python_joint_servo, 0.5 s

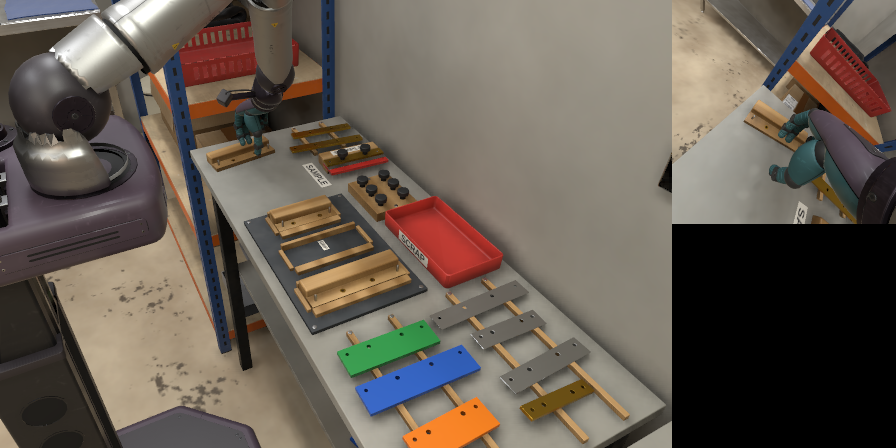R joints -10 63 31 96 31 16 -103, 413 355 922, -1 -1 -100, -11 99 0, 45, tips 15 17 124, 24 77 125, 7 77 126, -10 40 66, -22 39 59. Torso joints 838. Base. Camera 76 -731 1552, 36 71 -61, 89 -46 0
arm.servo_j([-0.167, 1.096, 0.534, 1.675, 0.543, 0.288, -1.805])
arm.gripper.move(0.045)
arm.move_thumb(0.015, 0.017, 0.124)
arm.move_index(0.024, 0.077, 0.125)
arm.move_middle(0.007, 0.077, 0.126)
arm.move_ring(-0.010, 0.040, 0.066)
arm.move_little(-0.022, 0.039, 0.059)
torso.move(0.838)
base.move(0.000, 0.000, 0.000)

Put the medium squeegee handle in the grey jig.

arm.servo_j([-0.415, 1.185, 0.453, 1.464, 0.586, 0.315, -1.721])
arm.move_middle(0.007, 0.077, 0.125)
arm.move_little(-0.021, 0.039, 0.058)
